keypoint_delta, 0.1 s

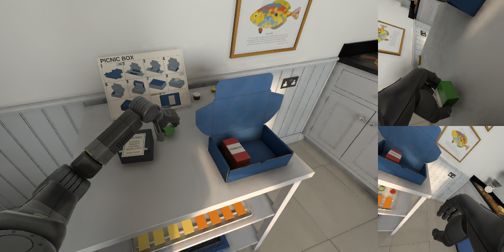R 417 397 157, 3 98 21, 15 -21 97, 29, tips 15 25 124, 21 69 125, 4 69 125, -12 69 122, -27 72 109. L -105 497 612, -26 87 43, -86 0 -50, 41, tips 16 -18 124, 21 -74 125, 4 -74 125, -13 -73 121, -28 -90 109. Base. Head 27 37. Camera 1399, -1 63 78, 100 2 0

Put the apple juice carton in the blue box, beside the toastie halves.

R500500500500501495501499504t499501500i500500500m500500500l500500500 L500449501513500507487500492t500484497i500510498m500504499r500503499l500500500 B500500500 E499500
